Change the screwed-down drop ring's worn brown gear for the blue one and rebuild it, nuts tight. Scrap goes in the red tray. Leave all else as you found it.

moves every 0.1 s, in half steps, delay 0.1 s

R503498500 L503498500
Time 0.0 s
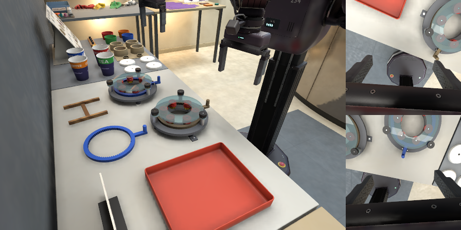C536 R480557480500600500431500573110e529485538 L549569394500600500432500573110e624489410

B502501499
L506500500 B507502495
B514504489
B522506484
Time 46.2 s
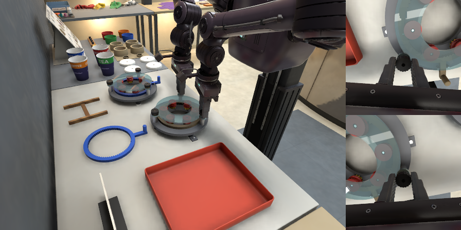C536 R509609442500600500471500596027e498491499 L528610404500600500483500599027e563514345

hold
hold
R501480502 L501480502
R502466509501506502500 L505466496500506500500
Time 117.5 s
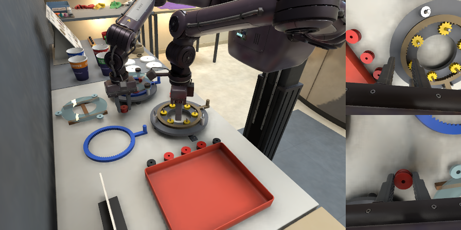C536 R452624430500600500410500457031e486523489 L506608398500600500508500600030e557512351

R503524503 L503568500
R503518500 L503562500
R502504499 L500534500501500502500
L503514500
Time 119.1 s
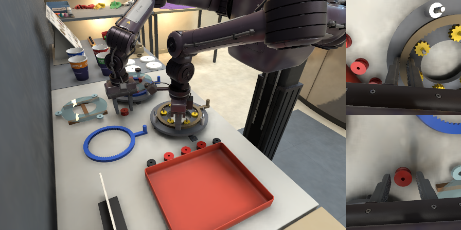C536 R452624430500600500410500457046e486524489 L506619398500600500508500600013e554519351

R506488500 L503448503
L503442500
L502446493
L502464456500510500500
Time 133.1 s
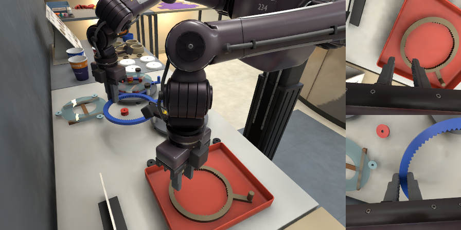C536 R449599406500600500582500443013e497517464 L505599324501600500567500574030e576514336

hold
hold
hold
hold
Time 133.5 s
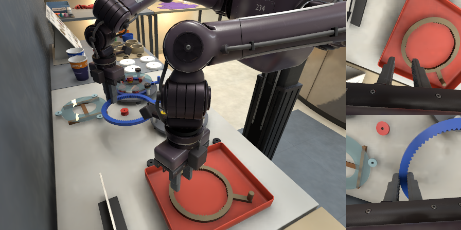C536 R449598406499600500582501443013e496516465 L506598324500600500567500574030e578514335

hold
hold
R539504525 L508496540498506501504e501484504
R574508545 L514494579498514501509e508480504
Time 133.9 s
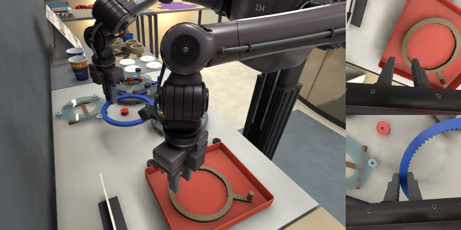C536 R449599406500600500582501443013e497516464 L505599324500600500568500573030e577514335

R585506554e473472580 L516494596500516500500e504492502
R586510553e485476563 L514496598500516500513e497498503
R590516547e487490556 L513500593500516500500e491496505
R590516547e487500553 L512502592502516499503e485496507
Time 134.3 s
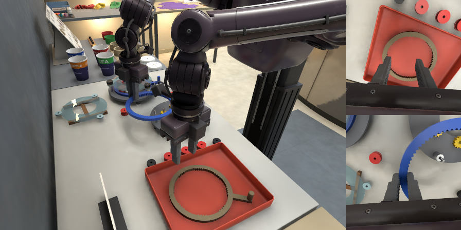C536 R468602417499600500582501443013e490510484 L508598345500600499576501564043e580511335

R588514549500500497500e489502549 L512500595502516499500e480488514
R585514549 L513502596500516500500e477478519
R569510541 L512520589500518500500e470490517
R546506527 L509544573500518500500e465512511
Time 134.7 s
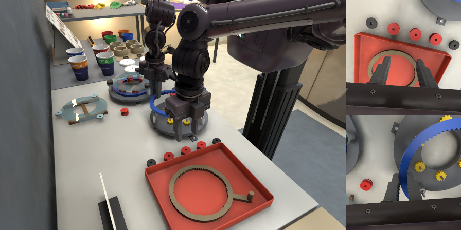C536 R487605427499600500582500443013e488510496 L511600365500600499584501554046e577508338

R523518512 L507568546501516502500e465534506
R508534504 L504584520503516500500e472550498
R502540499 L502572506e477538501
R502538499 L503548503500504500500e484522503
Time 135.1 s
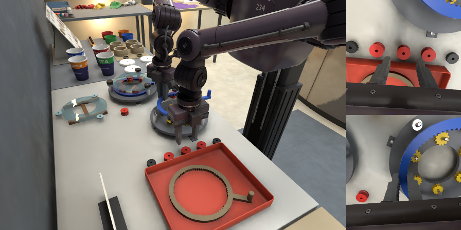C536 R491611429500600500582500443013e487512498 L512616374500600500590500544046e570514339

R503524503 L503522503e490516501
Le496506501
R503498503
hold
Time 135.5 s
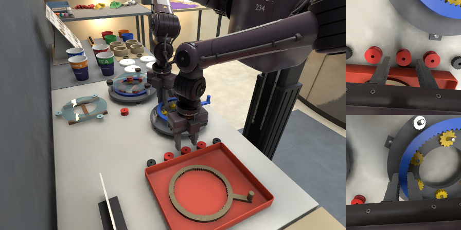C536 R491615429500600500582500443013e486515496 L512620374500600500590500543046e568517339

hold
hold
R500498500
R500498497
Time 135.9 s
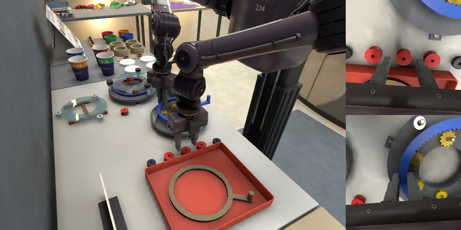C536 R491615429500600500582500443013e486515496 L512620374500600500590500543046e568517339

hold
hold
hold
R501500502 L503516500
R503502503 L503534500
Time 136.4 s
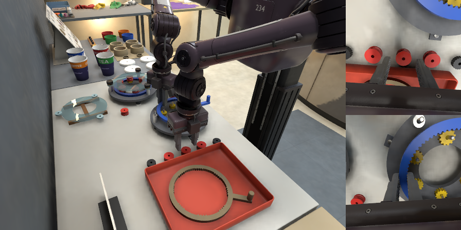C536 R491615428500600500582500443013e486515496 L512620374500600500590500543046e568517339

R503506503 L503536500
R501508502 L503526500
R501508502 L501514502500498503500
R501508502 L501504502
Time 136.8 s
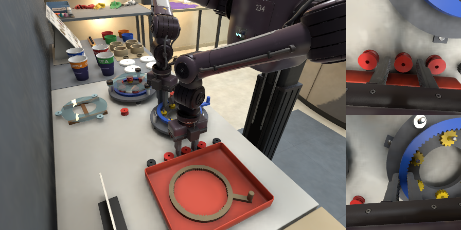C536 R491617429500600500582500443013e486516496 L512627374500600500590500543046e567521339

R501508502 L504500502500500500500
R503508503
L501498502
hold
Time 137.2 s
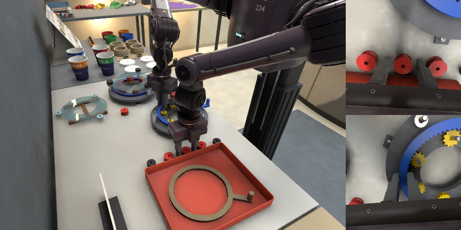C536 R491619429500600500582500443013e486517495 L512628374500600500590500543046e567521339

hold
R503502500
R501506502500500500517 L501498502500500500470
R501504502
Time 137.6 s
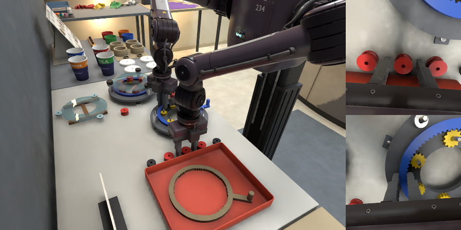C536 R491620429500600500582500443013e486517495 L512628374500600500590500543046e567521339

hold
hold
hold
hold
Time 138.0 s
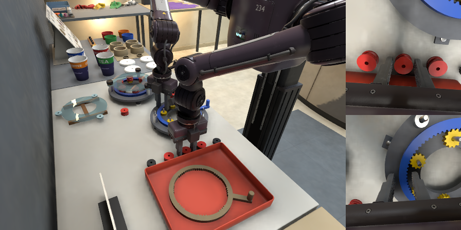C536 R491620429500600500582500443030e486518495 L512628374500600500590500543032e567521339

hold
hold
R501494502 L501494502
R503466503 L501474502
R504440507500506500504 L503450503
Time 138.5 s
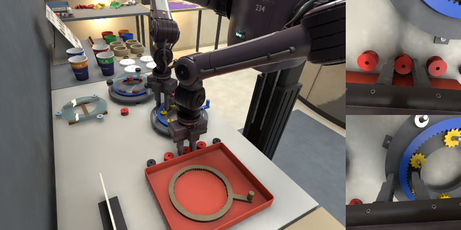C536 R491619429500600500582500443030e486518495 L512627374500600500590500543031e567521339

R509454526500538500500 L504426507
R516484547500572500509 L503414516e511454507
R516500557500588500500e496512548 L502422537
R515502558500590500513e502496546 L505440561
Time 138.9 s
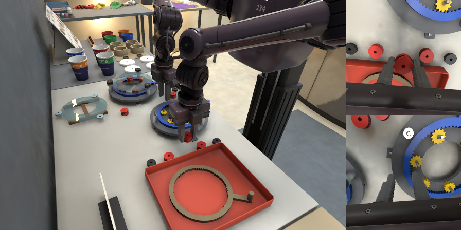C536 R493611435500600500556500417030e486515503 L512611376499600500590501543031e570514339

R516500557500590500500e505492546 L506468581
R518498555500590500516e504504549 L507492589
R518498555500590500500e506512550 L506510591
R518500555502590499500e509504548 L506522584
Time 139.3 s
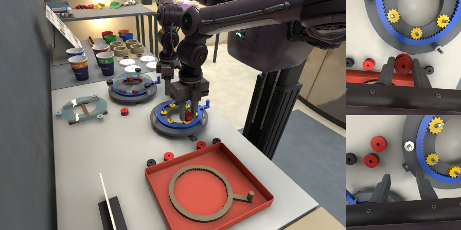C536 R497611448500600500489500401046e487515514 L513605394500600500590500543031e564509345

R517502554502590499500e512496545 L505528556
R517506554500590500500e513502549 L504530523
R516516547500590500500 L504518505
R515526540500584500500
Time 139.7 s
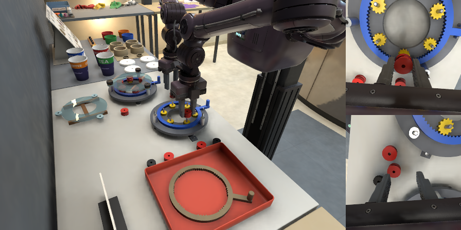C536 R500613460500600499428499431046e489515526 L514611404500600500590500543031e556512351

R512532527503552500500
R506532513
R503518503500502500500
hold
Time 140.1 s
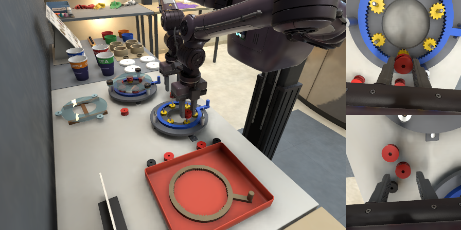C536 R501620465500600500410500457046e490521531 L514612404500600500590500543031e556513350

hold
hold
hold
hold
R503500497 L502500499
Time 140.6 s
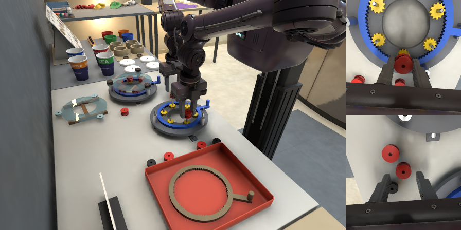C536 R502620465500600500410500457046e490521531 L514612404500600500590500543031e556512350

R503498497
hold
hold
hold
R503518497 L503504497
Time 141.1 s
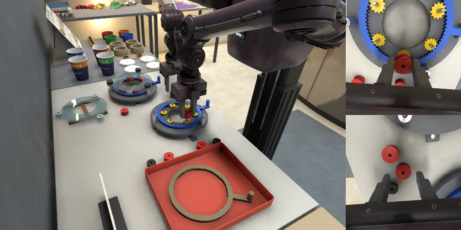C536 R502620465500600500410500457046e490521531 L514612404500600500590500543031e556513350

R503534497 L503508497
R502536499 L502512499
R502528499 L503512500
R503514500
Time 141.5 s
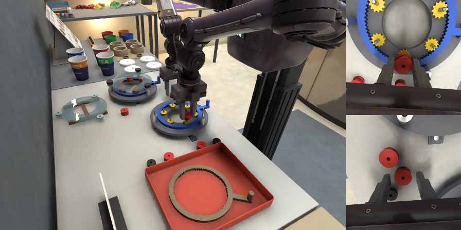C536 R502626464500600500410500457046e488524529 L514613404500600500590500543031e555514350

R503504500 L504502499
hold
R503498500
L502502499
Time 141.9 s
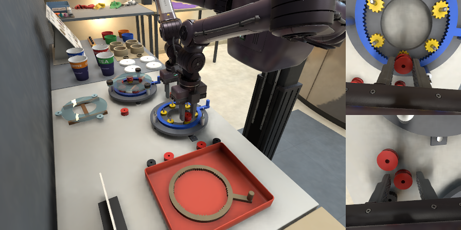C536 R502628464500600500410500457046e488526528 L514614404500600500590500543031e555514350

L502512499
L503520500
L503514500
hold
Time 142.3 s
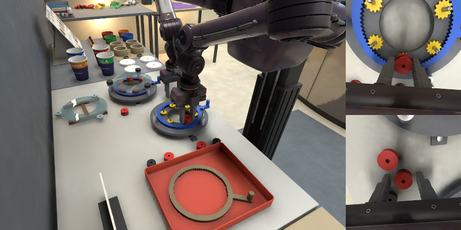C536 R502628464500600500410500457046e488526529 L514618404500600500590500543031e554516350

L503500500
R503498500500500500470 L503500500500500500515
hold
hold
hold
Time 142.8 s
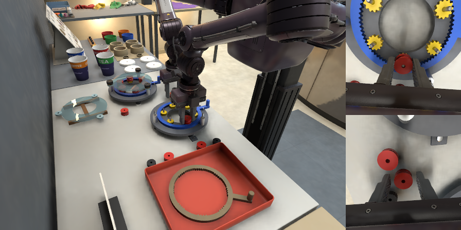C536 R502628464500600500410500457046e488526529 L514618404500600500590500543033e554516351

L502498499
hold
hold
hold
R502494499 L503494500
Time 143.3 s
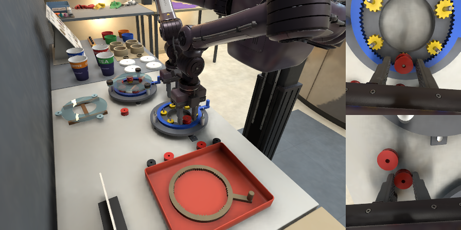C536 R502628464500600500410500457031e488526529 L514618404500600500590500543046e554516351

R502474499e503482500 L503466500
R503450500e507470505 L500440494
R503426495e509462508 L488454461
R504412483 L474484428
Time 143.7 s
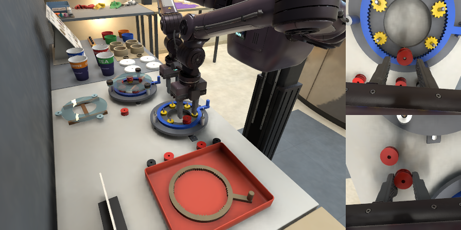C536 R502620464500600500410500457031e489522530 L513609402500600500590500543046e556512350

R502422456e502448465 L465500412
R499444428e494442427 L462500409
R498470410e488462405 L464500410
R501492402e487486398 L465504412
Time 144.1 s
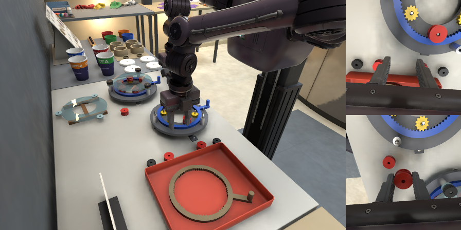C536 R501605453500600500410500457031e490511523 L505609383500600500590500543046e562512345

R503510404 L471526425
R500520413 L477546441
R501528445 L486548468
R502530477 L495536491
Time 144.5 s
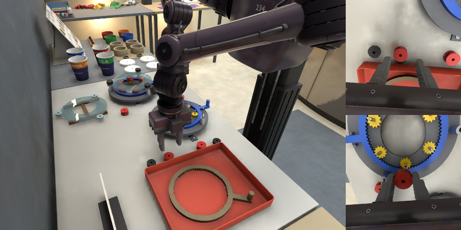C536 R501608432501600501410501457031e487510501 L499616367500600501590500543046e563515344

R500518497 L501518502
R501504504
L503498503
hold
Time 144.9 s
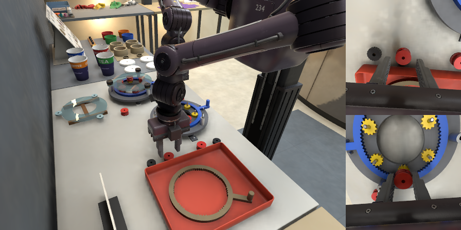C536 R501611431500600500410500457031e487513497 L498620367500600500590500543046e562518344

hold
hold
hold
R501500504 L501498504
hold
